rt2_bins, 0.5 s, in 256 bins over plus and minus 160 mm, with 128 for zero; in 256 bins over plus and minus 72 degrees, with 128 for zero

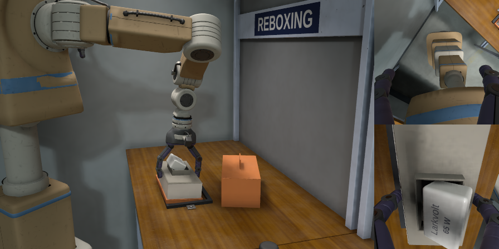R 314 -334 58, -7 6 -100, -77 64 10, 101, tips 0 -60 147, 0 58 147. L 265 100 424, 0 0 -100, 0 -100 0, 126, tips 0 75 146, 0 -74 147. Base. Camera -473 -967 459, 77 59 -24, 60 -80 -2

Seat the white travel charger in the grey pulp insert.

0 130 127 128 128 128 128 93 128 136 129 128 117 129 128 128 128 128 128 128 0 128 128 128 128 128 128 128 128 128
